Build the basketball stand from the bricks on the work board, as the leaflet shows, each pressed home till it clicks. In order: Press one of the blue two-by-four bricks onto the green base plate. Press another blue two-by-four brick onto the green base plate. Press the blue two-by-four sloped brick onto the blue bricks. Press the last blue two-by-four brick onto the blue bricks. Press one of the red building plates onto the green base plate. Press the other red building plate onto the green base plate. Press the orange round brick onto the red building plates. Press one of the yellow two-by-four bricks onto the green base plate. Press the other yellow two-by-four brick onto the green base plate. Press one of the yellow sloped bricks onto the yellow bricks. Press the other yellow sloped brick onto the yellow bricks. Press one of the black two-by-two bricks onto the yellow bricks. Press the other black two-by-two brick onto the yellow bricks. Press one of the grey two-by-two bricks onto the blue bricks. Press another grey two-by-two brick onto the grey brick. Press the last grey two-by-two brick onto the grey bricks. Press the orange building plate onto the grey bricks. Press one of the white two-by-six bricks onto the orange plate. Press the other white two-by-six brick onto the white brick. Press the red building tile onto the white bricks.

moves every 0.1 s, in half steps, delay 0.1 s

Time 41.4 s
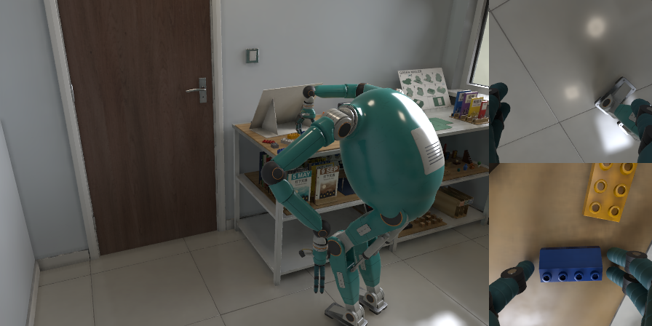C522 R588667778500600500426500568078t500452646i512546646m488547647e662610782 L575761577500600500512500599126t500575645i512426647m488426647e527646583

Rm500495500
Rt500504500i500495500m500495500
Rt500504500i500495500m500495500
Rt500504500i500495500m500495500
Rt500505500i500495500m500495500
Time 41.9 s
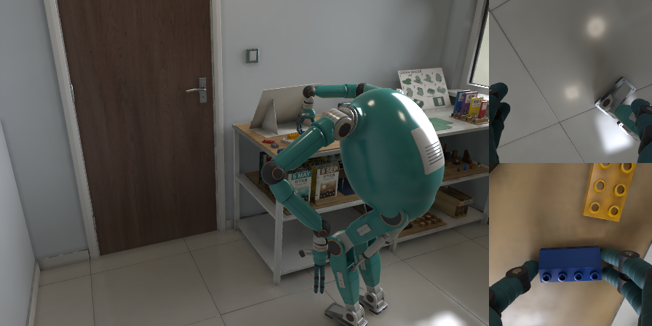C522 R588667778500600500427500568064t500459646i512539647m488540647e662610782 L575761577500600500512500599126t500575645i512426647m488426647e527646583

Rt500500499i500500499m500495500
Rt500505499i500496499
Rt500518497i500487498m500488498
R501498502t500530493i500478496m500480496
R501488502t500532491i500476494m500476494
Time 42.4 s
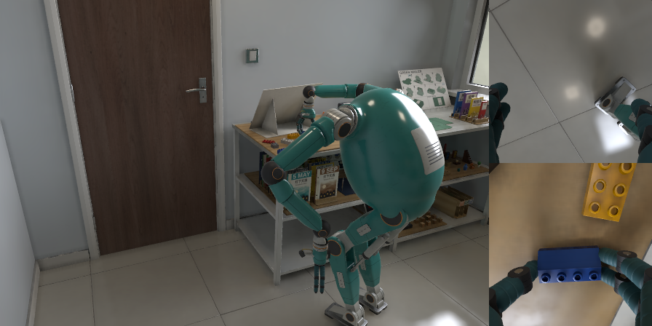C522 R588667778500600500427500568058t500461645i512536646m488537647e662610782 L575761577500600500512500599126t500575645i512426647m488426647e527646583

R501478502t500532490i500474494m500475494
R507464504500494500500
R521454508499482498500
R550458520500466500500t500531491e550468506
R574470532500452500500
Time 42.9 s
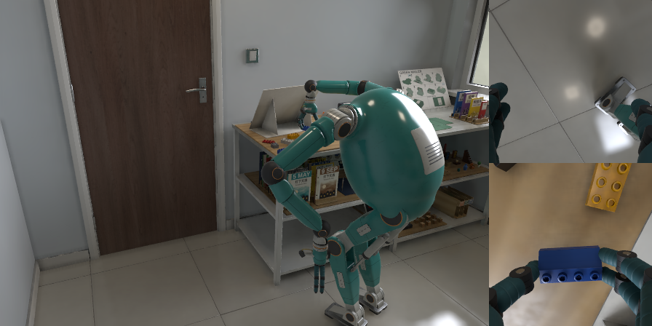C522 R591659780500600500421500561057t500462645i512536646m488537647e664607782 L575761577500600500512500599126t500575645i512426647m488426647e527646583

R587480539500444500500
R589486538500444500500
R591490537500444500500
R591490537499444498500
R589490538499444498500
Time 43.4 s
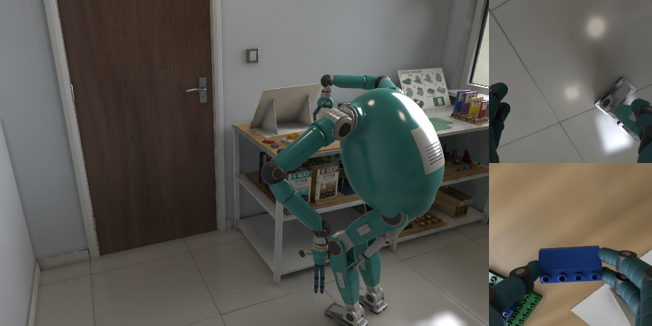C522 R616654790499600500401499514057t500462645i512536646m488537647e687600782 L575761577500600500512500599126t500575645i512426647m488426647e527646583

R589492538500444500500
R591492537500444500500
R591492539499444498500
R591496539499444498500
R586500537500444500500
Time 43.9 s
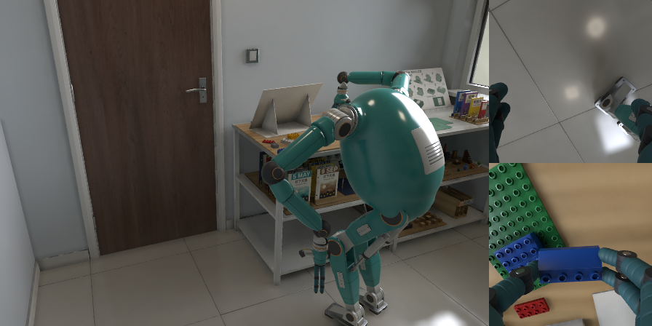C522 R640652800499600500408499462057t500462645i512536646m488537647e709593775 L575761577500600500512500599126t500575645i512426647m488426647e527646583

R574508532500450500500
R560518526500458500500
R533526513500476500500
R511526503
R502518499499498498500
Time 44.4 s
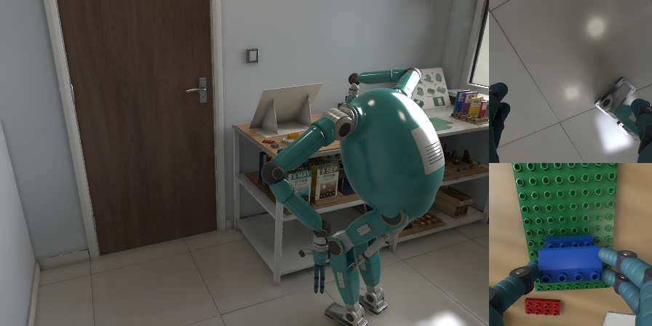C522 R656656806498600500426499432057t500462645i512536646m488537647e719587768 L575761577500600500512500599126t500575645i512426647m488426647e527646583

hold
hold
hold
R499508498503502503500
R499516498504502505500
R501516498
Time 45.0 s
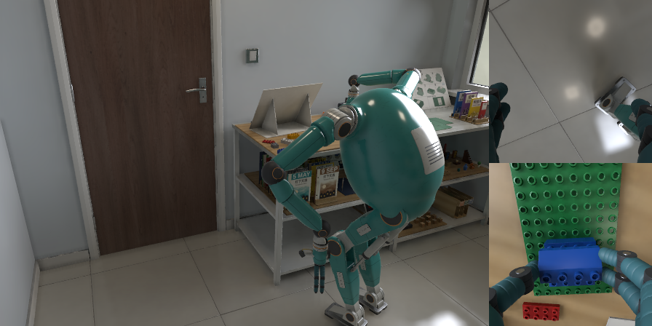C522 R656658806498600501426499432057t500462645i512536646m488537647e719588768 L575761577500600500512500599126t500575645i512426647m488426647e527646583

R500510500
hold
hold
R500502500
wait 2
R500506500
R500512500
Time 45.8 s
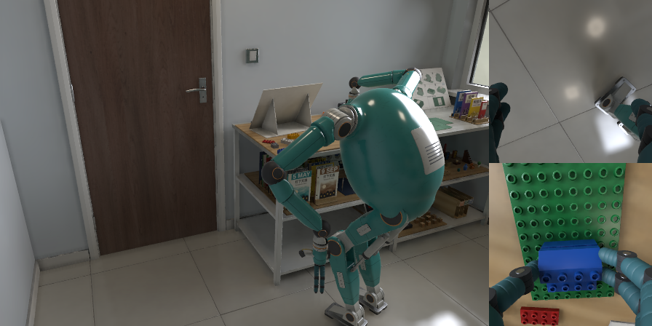C522 R656660806497600502426499433057t500462645i512536646m488537647e720588767 L575761577500600500512500599126t500575645i512426647m488426647e527646583

R500516500
R502520499
R502524499
R502530499
R502532499
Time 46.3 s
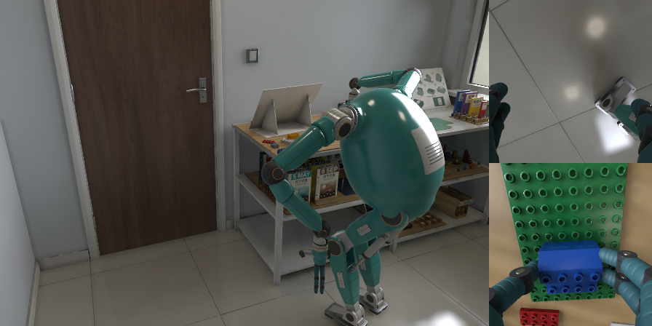C522 R656661806496600503426499433057t500462645i512536646m488537646e720588767 L575761576500600500512500599126t500575645i512426647m488426647e527646583

R502534499
hold
hold
hold
R502520499t500524495i500481497m500481497
R502508499t500508499i500493500m500493500
